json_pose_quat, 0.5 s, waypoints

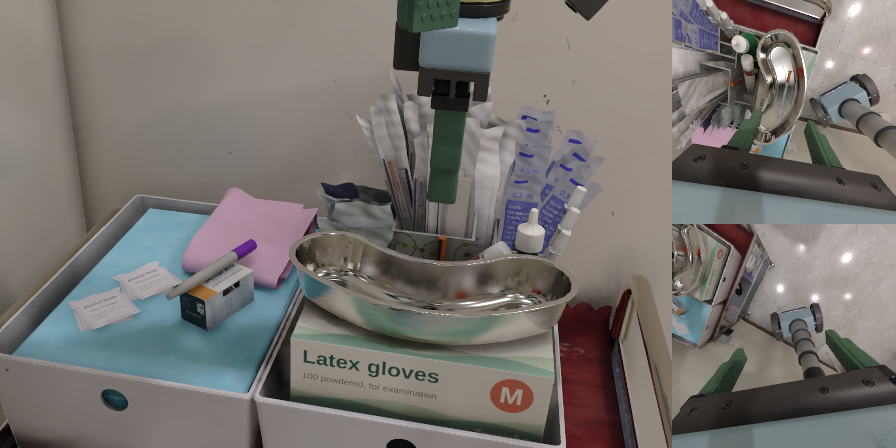R 350 68 1347, 0 0 -100, 0 -100 0, 110. L 554 334 1159, 0 0 -100, -69 -72 0, 60. Camera 177 -77 1400, 49 73 -47, 84 -55 3
{"right": {"position": [0.350, 0.068, 1.347], "rotation": [0.000, -1.000, 0.000, 0.000], "gripper": 0.110}, "left": {"position": [0.554, 0.334, 1.159], "rotation": [0.002, -0.928, 0.373, 0.001], "gripper": 0.060}}

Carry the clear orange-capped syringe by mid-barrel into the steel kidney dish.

{"done": true}
